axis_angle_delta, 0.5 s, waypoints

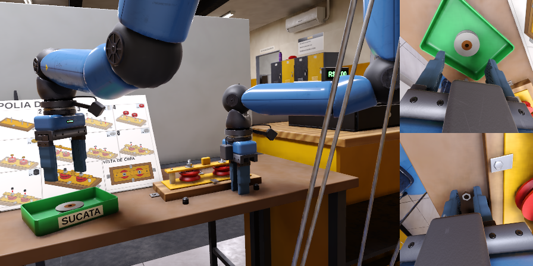R 364 -135 14, 0 0 -100, 91 -42 0, 25. L 579 205 103, 0 0 -100, 37 -93 0, 70. Base. Camera -65 460 245, 68 -72 -12, -73 -68 -5

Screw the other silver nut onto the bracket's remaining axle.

right position: 0.0 0.0 -0.1; gripper: 0.0
left position: 0.0 0.0 0.0
base: 0.0 0.0 0.0
